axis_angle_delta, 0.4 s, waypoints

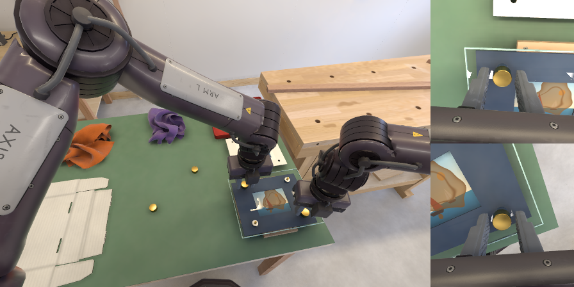R 351 -238 59, -1 0 -100, -13 -99 0, 32. L 431 -78 59, 0 0 -100, 16 -99 0, 32. Base. Head 2 50. Camera 132 0 602, 64 2 -77, 4 -100 0

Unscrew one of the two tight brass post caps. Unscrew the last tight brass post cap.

right position: 0.0 0.1 0.0; rotation: -0.01 0.00 -1.00 55.5
left position: 0.0 0.0 0.0; rotation: 0.00 0.00 -1.00 55.1
base: 0.0 0.0 0.0
